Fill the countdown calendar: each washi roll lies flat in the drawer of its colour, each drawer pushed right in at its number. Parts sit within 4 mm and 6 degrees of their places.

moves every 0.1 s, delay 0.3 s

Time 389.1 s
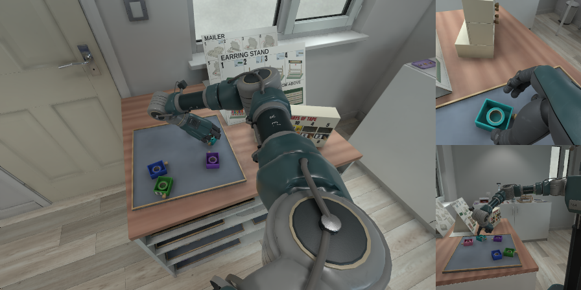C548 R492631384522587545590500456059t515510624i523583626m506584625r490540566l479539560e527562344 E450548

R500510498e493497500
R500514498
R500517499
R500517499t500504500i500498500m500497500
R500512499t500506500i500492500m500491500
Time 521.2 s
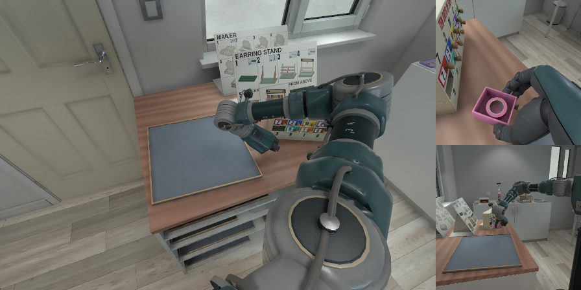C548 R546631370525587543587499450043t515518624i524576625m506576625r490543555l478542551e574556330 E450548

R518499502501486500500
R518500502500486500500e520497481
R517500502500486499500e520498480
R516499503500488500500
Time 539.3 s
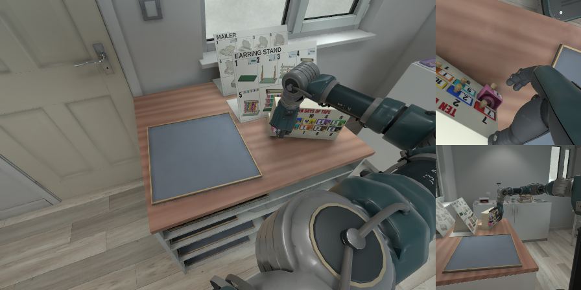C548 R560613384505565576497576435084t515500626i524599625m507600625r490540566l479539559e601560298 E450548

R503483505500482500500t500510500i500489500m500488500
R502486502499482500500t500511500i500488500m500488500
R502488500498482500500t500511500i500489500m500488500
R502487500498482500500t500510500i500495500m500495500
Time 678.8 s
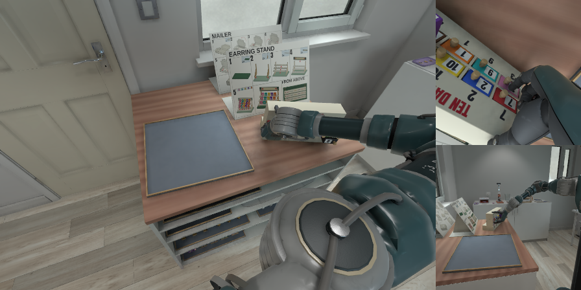C548 R555620390506520598499598480055t514499625i515594626m507544575r490540566l478539560e603554297 E450548

R499489485498499499500t501504500
R503489482497497499500t501498500
R509491483495494498500t500496499i499498500
R516495486492490497500t500499498i500492500e507488479
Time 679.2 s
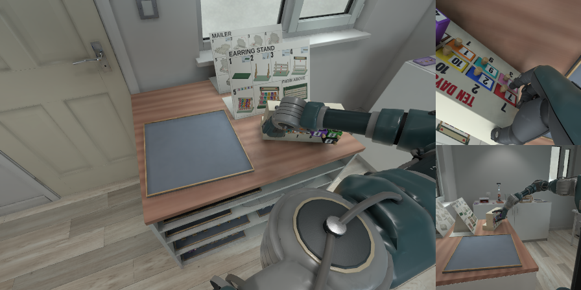C548 R555616388506525597499597475044t515512626i515598626m507544575r490540566l478539560e603552295 E450548

R521498488489487496500t500502498i500488500e505485481
R523499490489486495500t500500499i500489500
R523499490489486494500t500503500i500497500m500500499
R522500490489486493500t501517499i501486500m500500497r500500498l501500498
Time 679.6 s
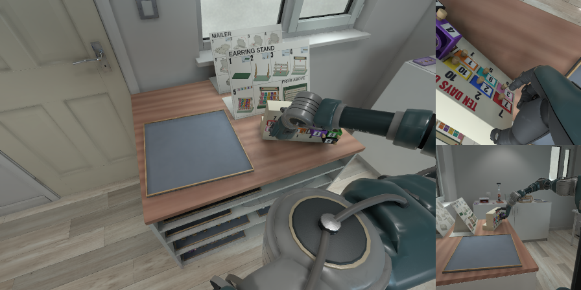C548 R560613381497534594505594466043t515510625i515592626m507544575r490540566l478539560e606548287 E450548

R523500491489487493500t500501500i500496500m499500500r500499500l501500500
R523500492490487492500t500507499i500489499m500500499r500500499l500500499
R523499492491486492500t499491501i499504500m500500501r500500501l500500501
R523499492491486491500t500494500m500500501e500496497
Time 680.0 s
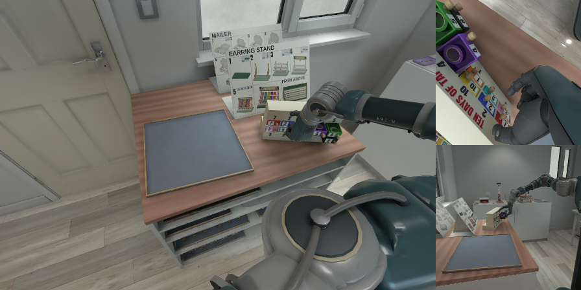C548 R569613377482550585521586454027t516520624i516579626m507544573r490540565l479539559e607540281 E450548

R523499493491487490500
R524500494491487490500
R524501495491487490500t500499500
R525501496492487489500
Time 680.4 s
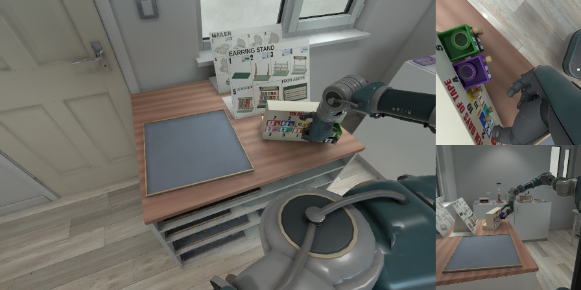C548 R579614373474563573540576449034t515513624i515581626m506544574r490540566l479539560e607536279 E450548

R524500497493487488500
R525500498494487487500
R525500499495487487500
R525501500496488487500e498498506
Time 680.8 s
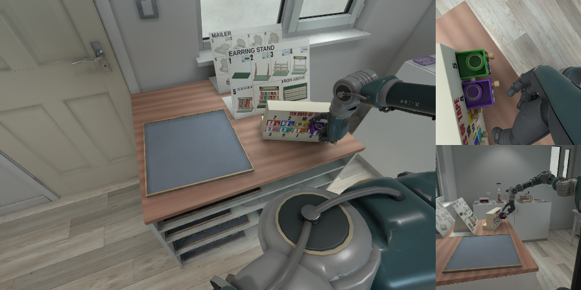C548 R590614371471576559560562450036t515512624i515582626m506544574r490540566l479539560e606533280 E450548

R525501501496488487500
R525501503497488487500
R525501504498488486500
R525501506499488486500
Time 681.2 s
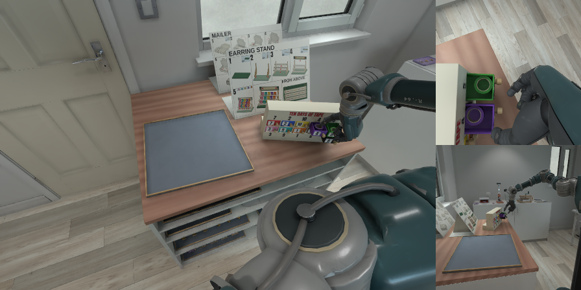C548 R601615370476584548579546459036t515512624i515582626m506544574r490540566l479539560e605531281 E450548

R523501507499488486500
R518501506499491489500
R512500504500494493500
R505499502501497496500
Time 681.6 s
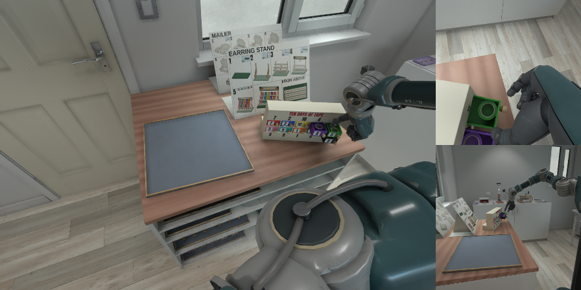C548 R613616372485590542592528474036t515512624i515582626m506544574r490540566l479539560e603529284 E450548

R501499500
hold
hold
hold
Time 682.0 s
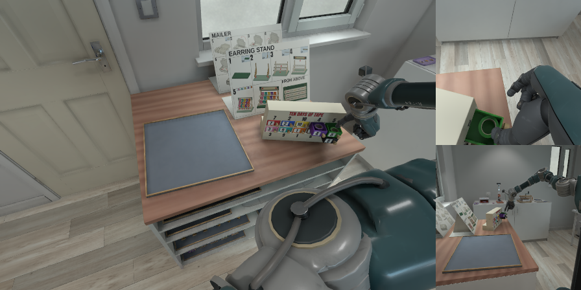C548 R618616374490591541596519481036t515512624i515582626m506544574r490540566l479539560e602528285 E450548

hold
R498500500
hold
R498500500
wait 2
R500505502e501509506
R501510505
R501513506
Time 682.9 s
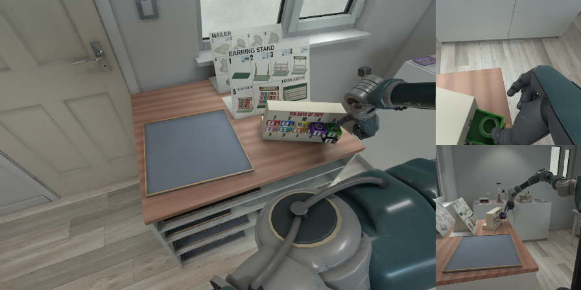C548 R617617374490591541596519481036t515512624i515582626m506544574r490540566l479539560e602528286 E450548

R502512504
R503510503
R502509503
R500506504
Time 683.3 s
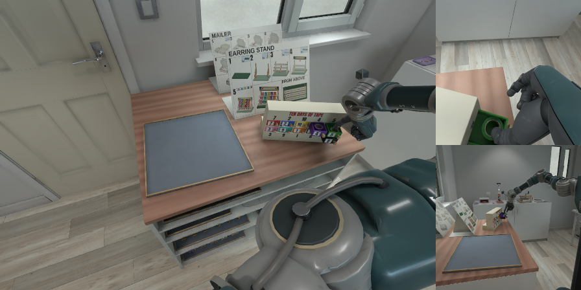C548 R618620376490591541596519481036t515512624i515582626m506544574r490540566l479539560e602531288 E450548

R498502505
R498500504
R497500504
R497499504
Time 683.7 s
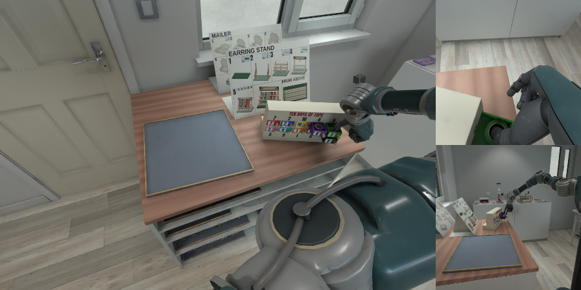C548 R619624378490591541596519481036t515512624i515582626m506544574r490540566l479539560e602532291 E450548

R497499504
R498498502
R498496499
R496490495
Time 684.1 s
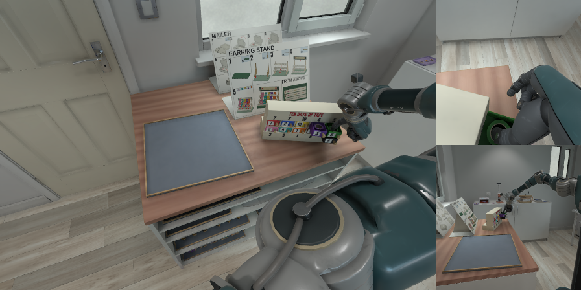C548 R619625380490591541596519481036t515512624i515582626m506544574r490540566l479539560e601533293 E450548

R494484492500501500500
R492481491499505501500
R491481492498509503500e501499496
R492483494498512504500
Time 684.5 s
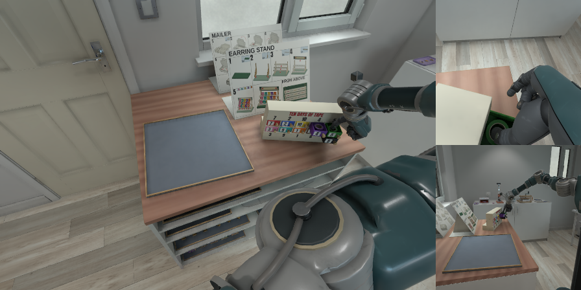C548 R618623380490591541596519481036t515512624i515582626m506544574r490540566l479539560e601532292 E450548

R492485496499513504500
R494489497499510503500
R495493498499507502500
R497496498
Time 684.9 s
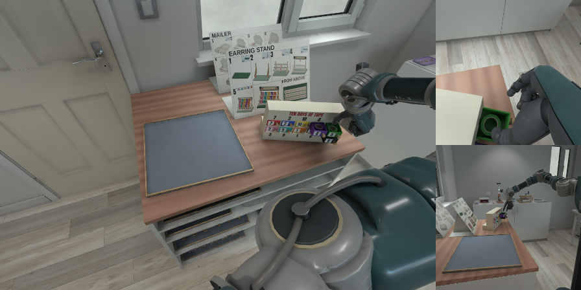C548 R615615377492591540593522470036t515512624i515582626m506544574r490540566l479539560e602530289 E450548

hold
hold
hold
R499498500500503501500t500495500i501506500
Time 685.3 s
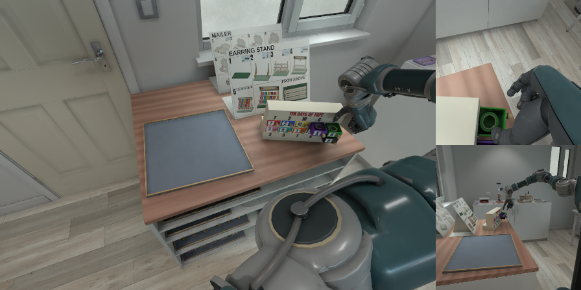C548 R614612376493591540588524459036t515512624i515582626m506544574r490540566l479539560e601529290 E450548

R499496500499506502500t500492500i501508500
R498493501498510504500i500507500
R497491501498514506500
R497489501499517506500
R497489501499518506500t500499500
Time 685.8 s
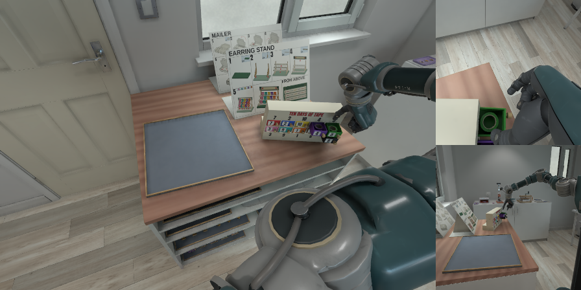C548 R614611376494592540586525456043t515508624i515587626m506544574r490540566l479539560e601529290 E450548

R497489501499517507500e498509511
R497490502499517507500e498511511
R497491502500518507500
R496493502500518507500
